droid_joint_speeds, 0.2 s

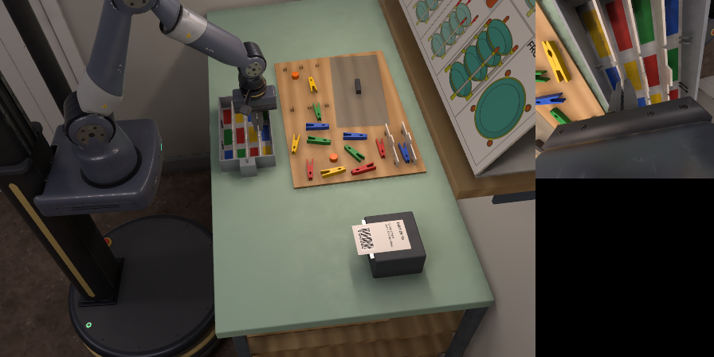R joints -15 36 99 0 45 -77, 453 108 876, 0 0 -100, -100 -5 0, 2. Torso joints 494. Base. Camera 542 -936 1922, -5 63 -77, 100 -2 -8

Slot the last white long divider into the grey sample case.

[0.00, 0.05, 0.00, 0.00, -0.06, 0.00, 1.00, 0.000, 0.000, 0.000, 0.00]
